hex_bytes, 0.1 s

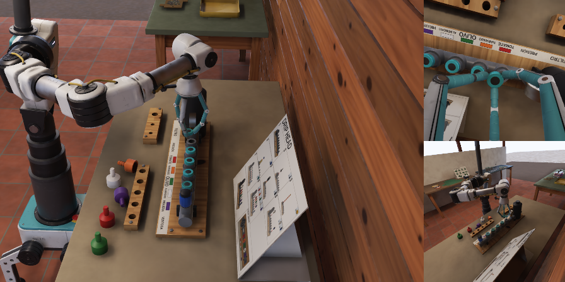R -58 872 1331, -1 100 0, 31 1 95, 27, tips 0 -19 199, 18 11 199, -17 10 199. Base. Camera 1024, 1 56 83, 100 -2 0

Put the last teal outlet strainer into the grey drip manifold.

7F983082F8018057F4EE9800800800800800800800800800800800800
